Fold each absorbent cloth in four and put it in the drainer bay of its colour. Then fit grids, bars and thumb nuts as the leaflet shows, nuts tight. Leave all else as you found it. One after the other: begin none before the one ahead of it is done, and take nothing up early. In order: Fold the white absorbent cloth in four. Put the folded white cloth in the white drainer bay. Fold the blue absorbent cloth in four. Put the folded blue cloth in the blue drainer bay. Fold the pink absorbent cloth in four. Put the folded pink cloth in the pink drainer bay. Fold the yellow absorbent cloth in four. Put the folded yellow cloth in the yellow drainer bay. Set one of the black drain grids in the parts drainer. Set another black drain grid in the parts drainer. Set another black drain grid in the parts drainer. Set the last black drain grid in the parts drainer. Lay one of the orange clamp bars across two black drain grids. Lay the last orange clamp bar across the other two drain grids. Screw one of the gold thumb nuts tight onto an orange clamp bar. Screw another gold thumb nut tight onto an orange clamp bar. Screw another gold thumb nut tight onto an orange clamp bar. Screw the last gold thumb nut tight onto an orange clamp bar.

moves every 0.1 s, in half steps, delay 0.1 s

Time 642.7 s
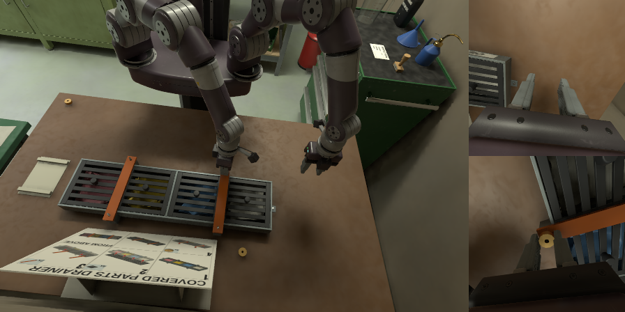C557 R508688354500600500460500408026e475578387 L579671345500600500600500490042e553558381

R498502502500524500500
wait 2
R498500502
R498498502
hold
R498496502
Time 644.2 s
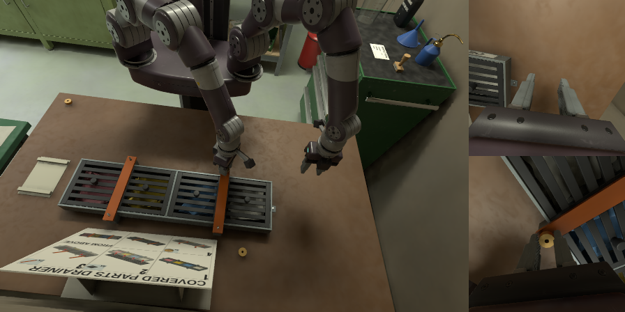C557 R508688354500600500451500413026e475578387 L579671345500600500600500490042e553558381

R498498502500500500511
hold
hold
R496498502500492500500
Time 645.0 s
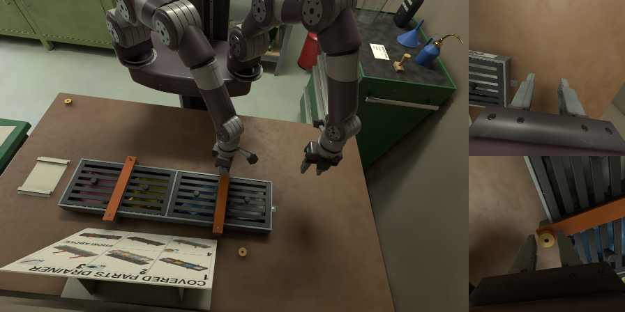C557 R508688354500600500490500401037e475578387 L579671345500600500600500490042e553558381

R498498502500386500500
R498498502500388500500
R498498502500388500500
R498498502500386500500
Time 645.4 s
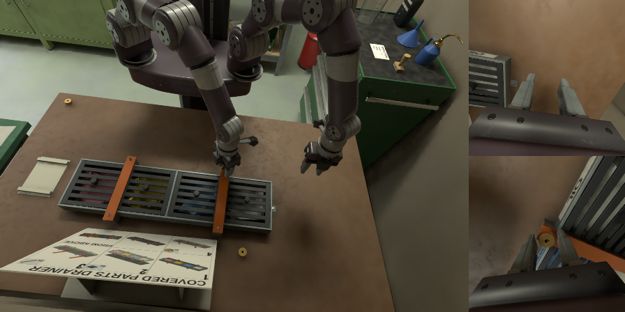C557 R508688354500600500566500425037e475578387 L579671345500600500600500490042e553558381

R498498502500388500500
R498498502498388500500
R498498502498386502500
R498498502500384502500
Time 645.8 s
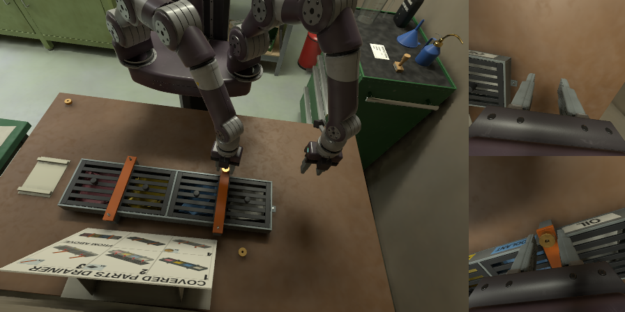C557 R508688354500600500600500497037e475578387 L579671345500600500600500490042e553558381

R498498502500386500500
R498498502500386500500
R498498502500388500500
R498498502498386500500
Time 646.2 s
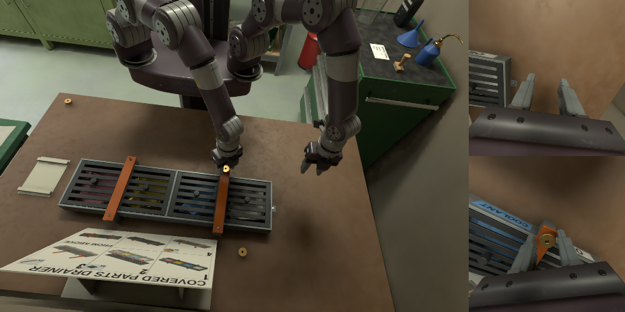C557 R508688354500600500570500572037e475578387 L579671345500600500600500490042e553558381

R498498502498386500500
R498498502498388502500
R498498502500388502500
R498498502500388500500
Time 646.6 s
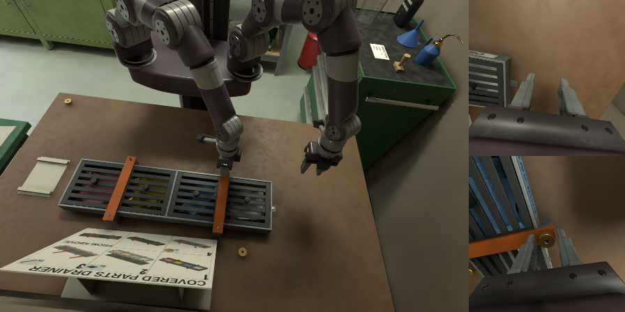C557 R508688354500600500494500600037e475578387 L579671345500600500600500490042e553558381

R498498502500388500500
R498498502498386500500
R498498502498388500500
R498498502500386500500
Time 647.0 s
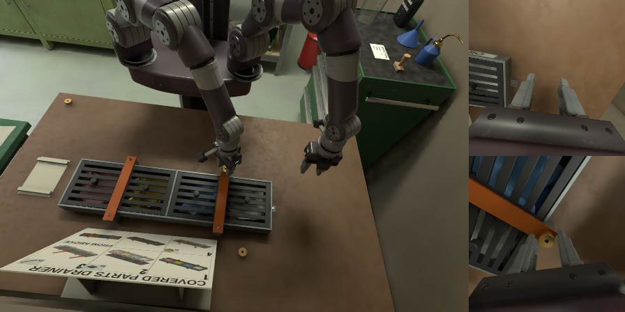C557 R508688354500600500423500564037e475578387 L579671345500600500600500490042e553558381

R498498502500386502500
R498500502498386500500
R498500502498388500500
R498498502500396500500
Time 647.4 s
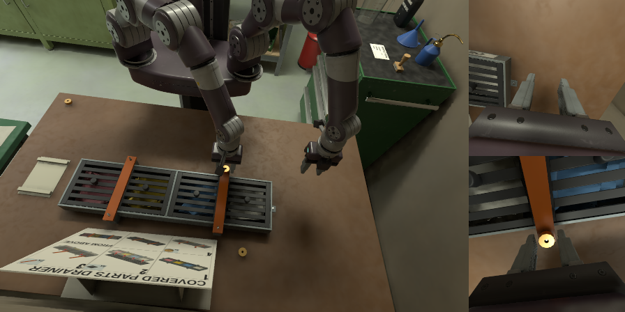C557 R508688354500600500401500487037e475578387 L579671345500600500600500490042e553558381

R498498502500434500500
R498498502500474500500
hold
hold
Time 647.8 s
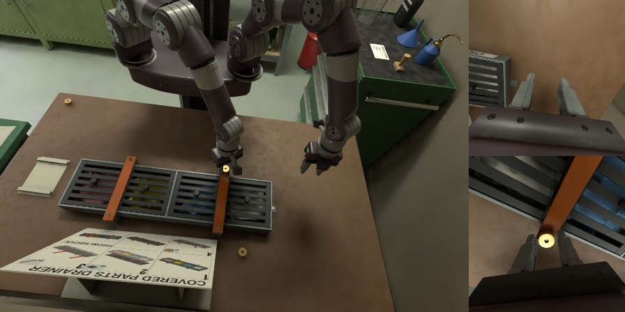C557 R508688354500600500414500449037e475578387 L579671345500600500600500490042e553558381

R498498502500502500481
hold
hold
hold
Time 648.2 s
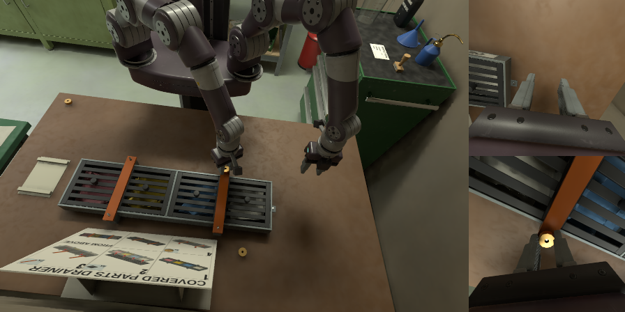C557 R508688354500600500414500449026e475578387 L579671345500600500600500490042e553558381

R498498502500500500490
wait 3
R498498502500508500500
R498498502500546498500
R498498502500586498500
R498498502500608500500
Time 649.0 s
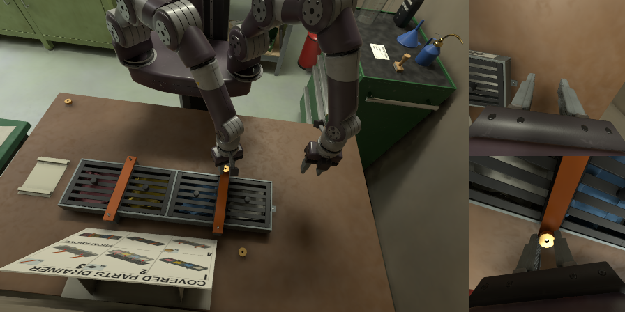C557 R508688354500600500402500479026e475578387 L579671345500600500600500490042e553558381

R498498502500612500500
R498498502500614498500
R496498502500612498500
R496498502500612498500
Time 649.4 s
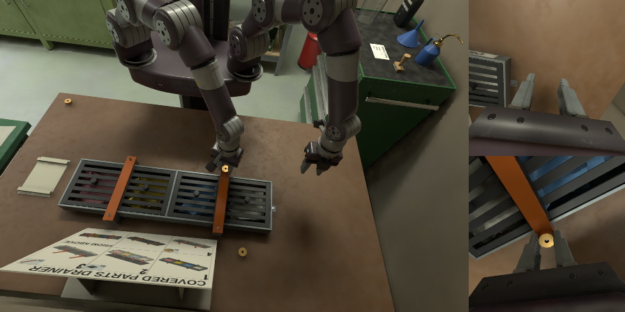C557 R508688354500600500418500557026e475578387 L579671345500600500600500490042e553558381

R496498502500614500500
R496498502500614500500
R496498502500614500500
R496498502500612498500
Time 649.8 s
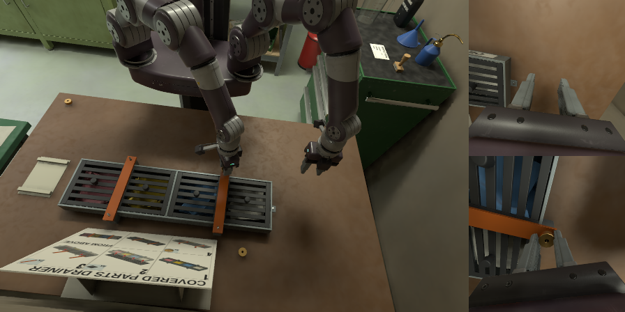C557 R508688354500600500486500599026e475578387 L579671345500600500600500490042e553558381

R496498502500612498500
R496498502502612500500
R496498502502612500500
R496498504500614500500
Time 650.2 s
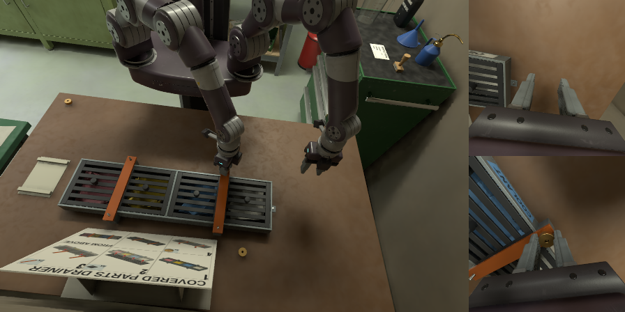C557 R508688354500600500563500578026e475578387 L579671345500600500600500490042e553558381

R496498504500614498500
R496498504500614498500
R496498504502614498500
R496498504502612498500
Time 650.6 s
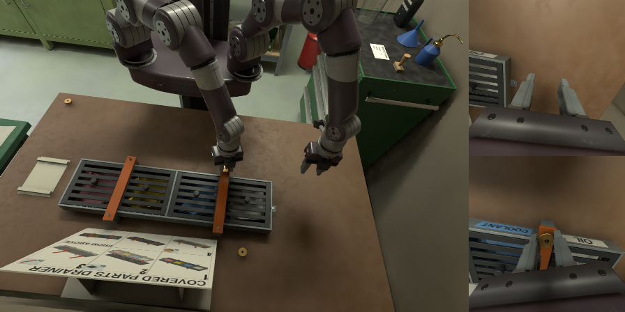C557 R508688354500600500600500507026e475578387 L579671345500600500600500490042e553558381

R496498504500614498500
R496498504500612500500
R498498504500612498500
R498498504500614498500
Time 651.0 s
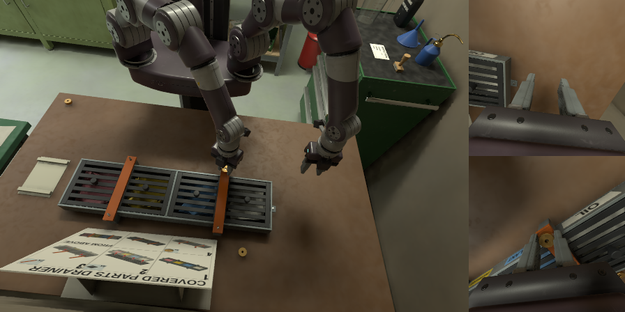C557 R508688354500600500573500431026e475578387 L579671345500600500600500490042e553558381

R498498504500614498500
R498498504500612498500
R498498504500614498500
R498498502500614498500
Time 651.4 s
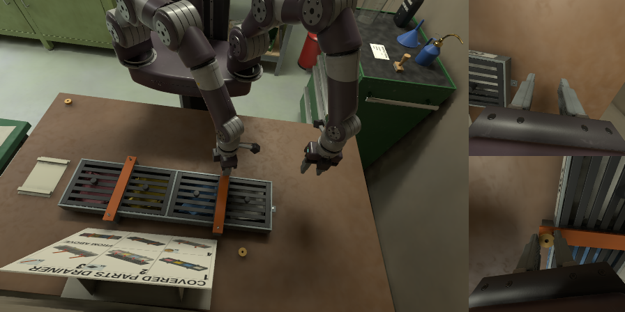C557 R508689354500600500499500400026e475578387 L579671345500600500600500490042e553558381

R498498502500604498500
R498498502500566498500
hold
R498498502500504500500
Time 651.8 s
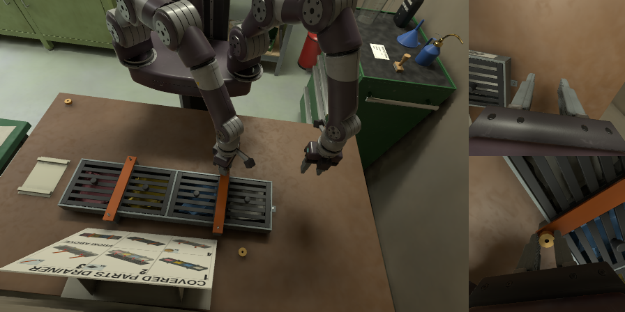C557 R508689354500600500451500413026e475578387 L579671345500600500600500490042e553558381

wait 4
R498498502500500500515
R498498502500500500511
hold
hold
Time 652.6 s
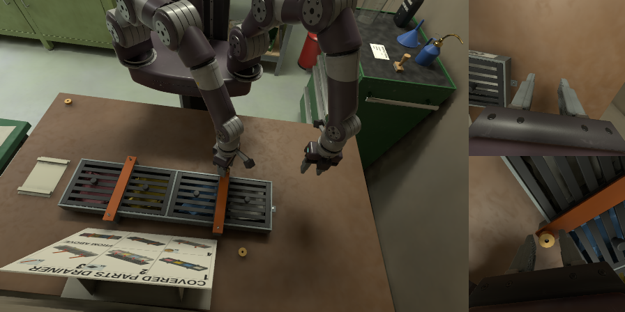C557 R508689354500600500451500413037e475578387 L579671345500600500600500490042e553558381

R498498502500492500500
R498498502500454500500
R498498502500414500500
R498498502500392500500
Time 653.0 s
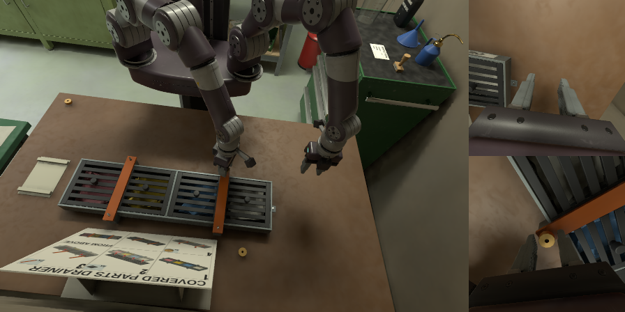C557 R508689354500600500470500404037e475578387 L579671345500600500600500490042e553558381

R498498502500386500500
R498498502500386500500
R498498502500388500500
R498498502498386500500
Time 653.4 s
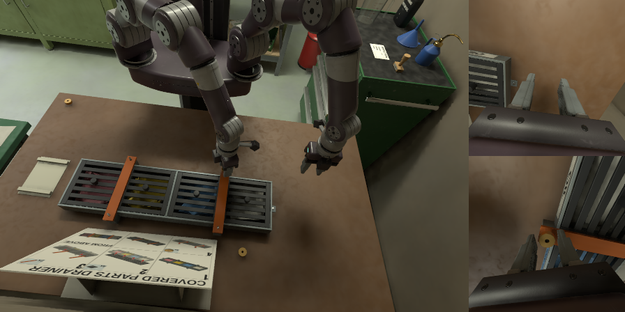C557 R508688354500600500549500413037e475578387 L579671345500600500600500490042e553558381

R498500502498386500500
R498498502500388502500
R498498502500388502500
R498498502500386500500
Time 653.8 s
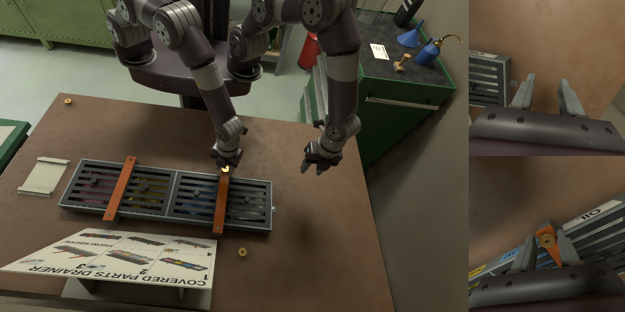C557 R508688354500600500597500477037e475578387 L579671345500600500600500490042e553558381

R498498502500386500500
R498498502500386500500
R498498502498386500500
R498498502498386502500
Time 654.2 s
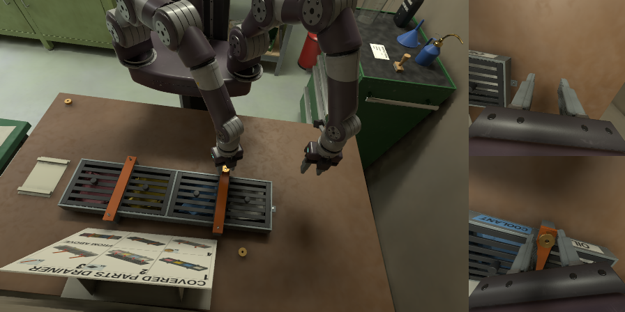C557 R508689354500600500583500556037e475578387 L579671345500600500600500490042e553558381

R498498502500388502500
R498498502500388500500
R498498502500386500500
R498498502498386500500
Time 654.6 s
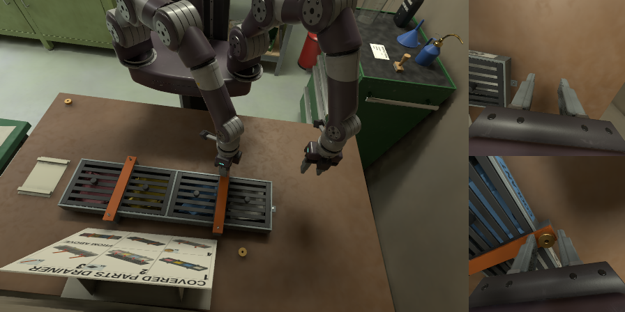C557 R508688354500600500516500599037e475578387 L579671345500600500600500490042e553558381

R498500502498386500500
R498498502500386500500
R498498502500388502500
R498498502498386500500
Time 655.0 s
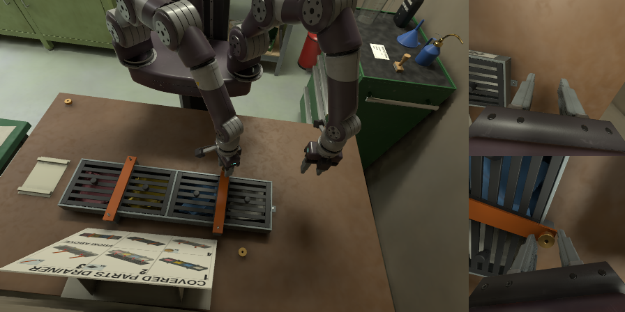C557 R508689354500600500438500578037e475578387 L579671345500600500600500490042e553558381

R498498502498388500500
R498498502500388500500
R498498502500386500500
R498498500500388500500
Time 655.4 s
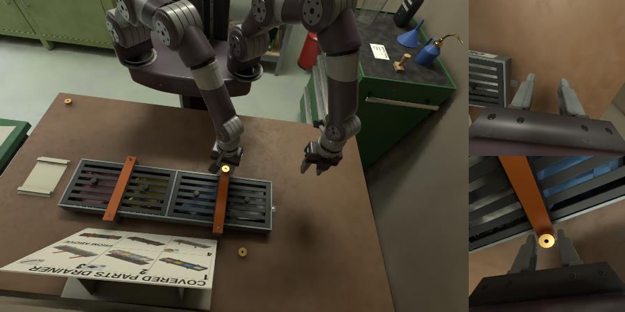C557 R508689354500600501400500508037e475578387 L579671345500600500600500490042e553558381

R498498502498394500500
R498498502498432500500
hold
R498498502500496500500
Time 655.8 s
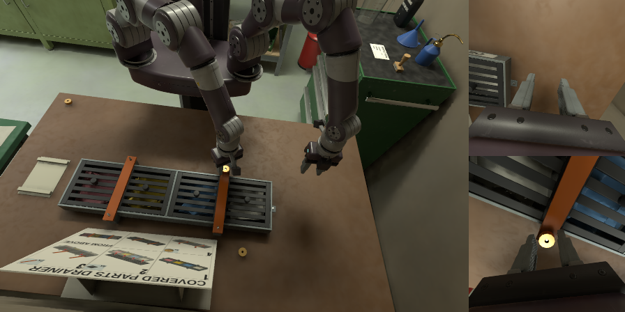C557 R508689354500600500414500449037e475578387 L579671345500600500600500490042e553558381

R498498502500500500481
hold
hold
hold
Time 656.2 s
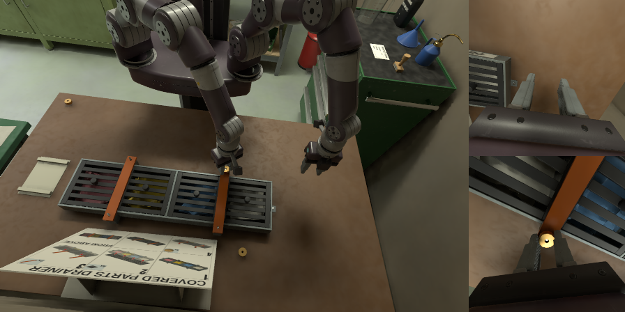C557 R508689354500600500414500449026e475578387 L579671345500600500600500490042e553558381

R498498502500500500490
R498498502500500500490
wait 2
R498498502500508500500
R498498502500546500500
R498498502500588498500
R498498502500608498500
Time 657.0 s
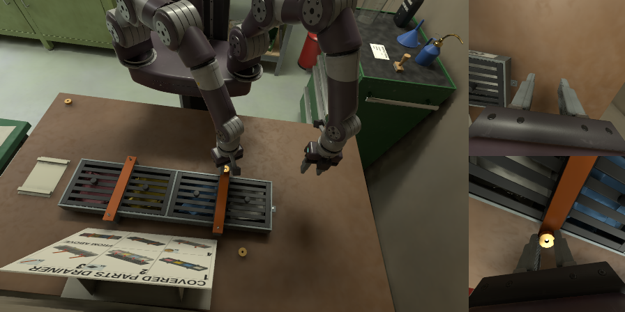C557 R508689354500600500405500469026e475578387 L579671345500600500600500490042e553558381

R498498502500614498500
R496498502500614498500
R496498502500614498500
R496498502502614500500
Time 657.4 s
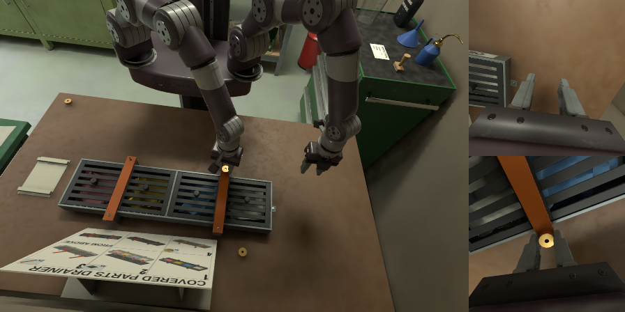C557 R508689354500600500413500549026e475578387 L579671345500600500600500490042e553558381

R496498502502612500500
R496498502500612500500
R496498502500614500500
R496498502500614500500
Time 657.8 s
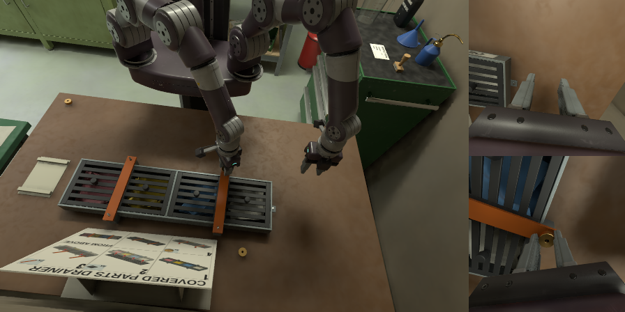C557 R508689354500600500476500597026e475578387 L579671345500600500600500490042e553558381

R496498502500612498500
R496498502500612498500
R496498502500614500500
R496498504502614500500
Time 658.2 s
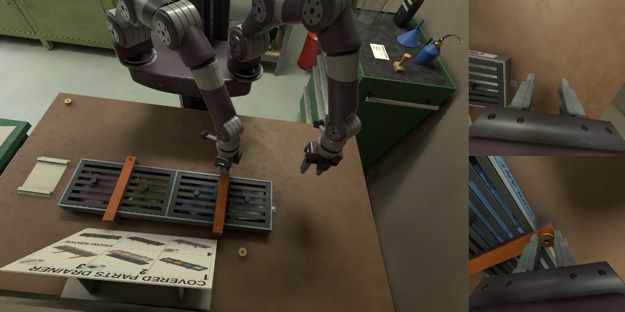C557 R508689354500600500554500584026e475578387 L579671345500600500600500490042e553558381

R496498504502614500500
R496498504500612498500
R496498504500612498500
R496498504500612498500
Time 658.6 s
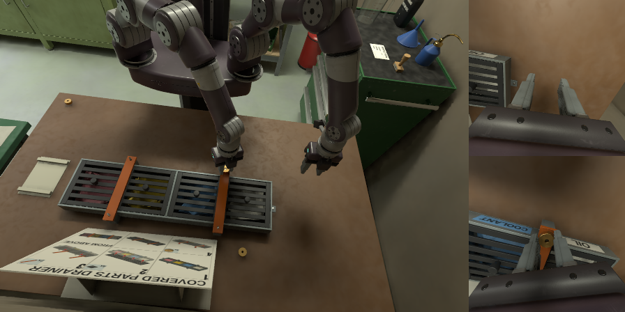C557 R508689354500600499598500517026e475578387 L579671345500600500600500490042e553558381

R496498504502614498500
R496498504502614498500
R496498504500614498500
R498498504500614500500
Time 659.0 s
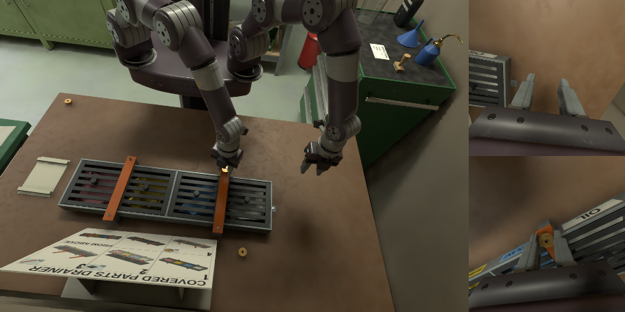C557 R508689354500600500579500439026e475578387 L579671345500600500600500490042e553558381

R498498504500612498500
R498498504500612498500
R498498504500614498500
R498498502500614500500
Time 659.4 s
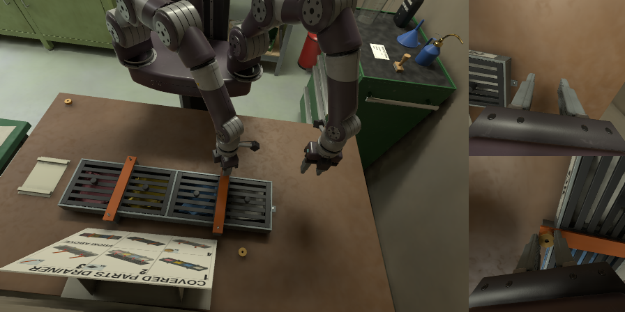C557 R508689354500600500510500400026e475578387 L579671345500600500600500490042e553558381

R498498502500606498500
R498498502500568498500
R498498502500526500500
hold
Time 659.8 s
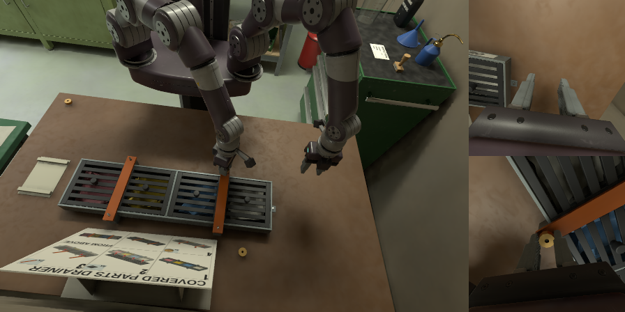C557 R508689354500600500451500413026e475578387 L579671345500600500600500490042e553558381

hold
hold
hold
R498498502500500500514
R498498502500500500511
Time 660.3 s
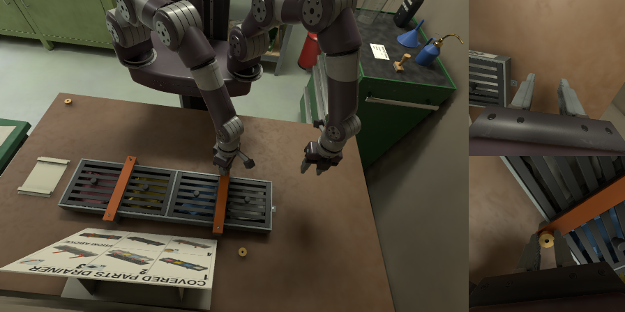C557 R508689354500600500450500413041e475578387 L579671345500600500600500490042e553558381

hold
hold
R498498502500492500500
R498498502500454500500
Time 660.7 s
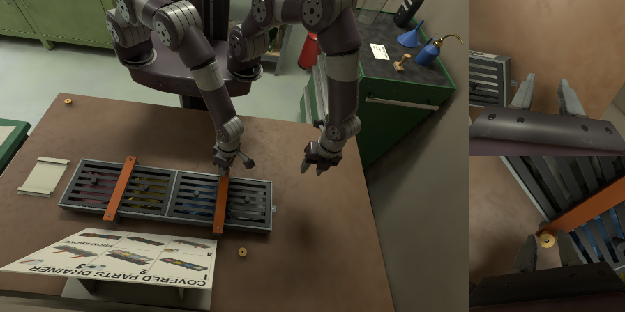C557 R508689354500600500452500412037e475578387 L579671345500600500600500490042e553558381

R498498502500412500500
R498498502500392500500
R498498502500388500500
R498498502500386500500
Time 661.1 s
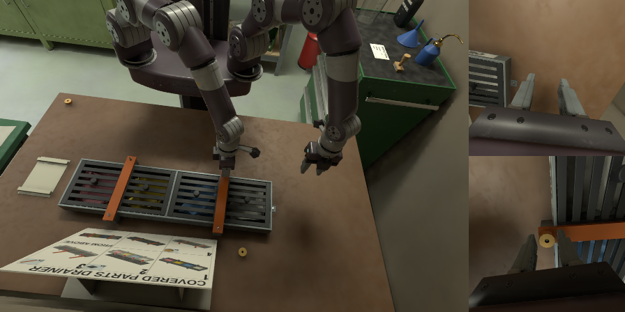C557 R508689354500600500521500402037e475578387 L579671345500600500600500490042e553558381

R498498502500388500500
R498498502500386500500
R498498502500388500500
R498500502500388500500
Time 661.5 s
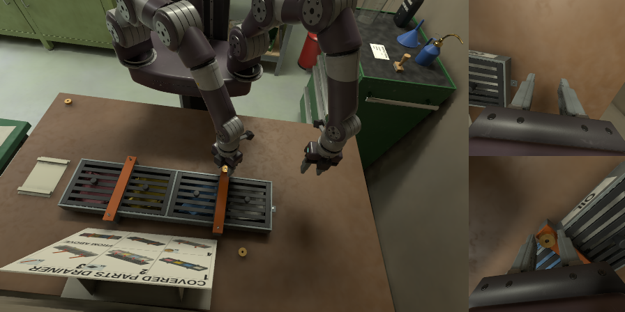C557 R508689354500600500586500449037e475578387 L579671345500600500600500490042e553558381

R498500502498388500500
R498498502498386500500
R498496502500386502500
R498498502500386502500
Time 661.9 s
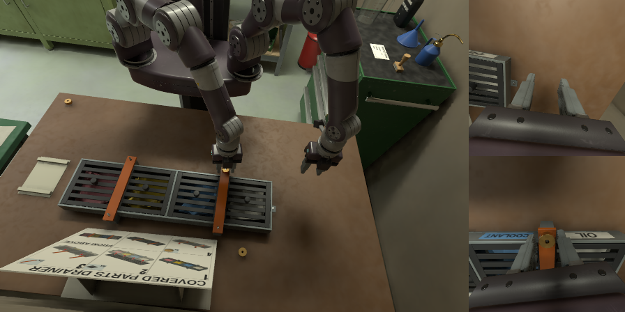C557 R508689354500600500596500528037e475578387 L579671345500600500600500490042e553558381

R498500502500388500500
R498498502500388500500
R498498502498386500500
R498498502498388500500
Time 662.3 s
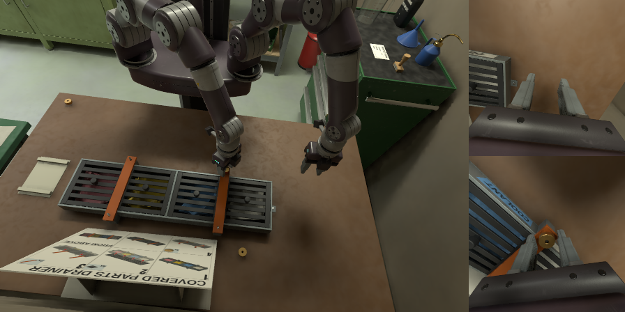C557 R508689354500600500544500590037e475578387 L579671345500600500600500490042e553558381

R498498502500388502500
R498498502500388502500
R498498502500388500500
R498498502498386500500
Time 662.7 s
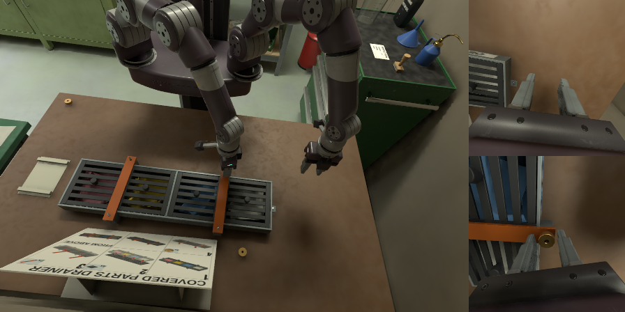C557 R508689354500600500465500594037e475579387 L579671345500600500600500490042e553558381

R498498502498386500500
R498498502500388500500
R498498502500388500500
R498498502500386500500
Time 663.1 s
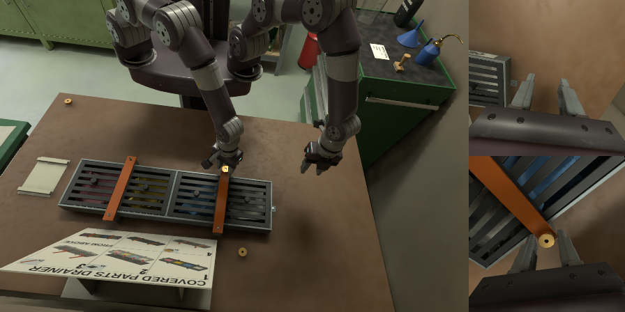C557 R508689354500600500408500538037e475578387 L579671345500600500600500490042e553558381

R498498502498386500500
R498498502498388500500
R498498502500394500500
R498498502500432500500
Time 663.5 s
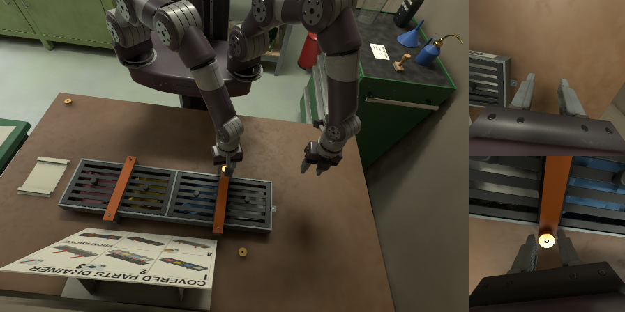C557 R508689354500600500409500459037e475578387 L579671345500600500600500490042e553558381

R498498500500474500500
hold
R498498502500500500481
hold
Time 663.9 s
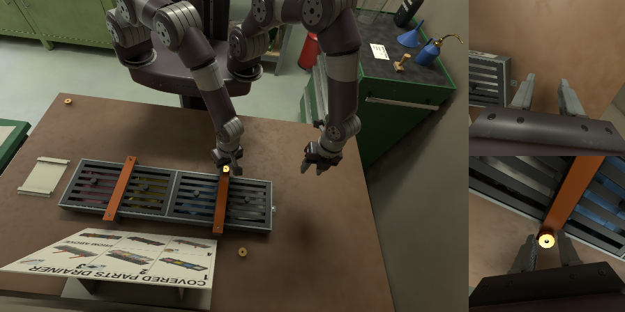C557 R508689354500600500414500449027e475579387 L579671345500600500600500490042e553558381

hold
hold
R498498502500502500490
hold
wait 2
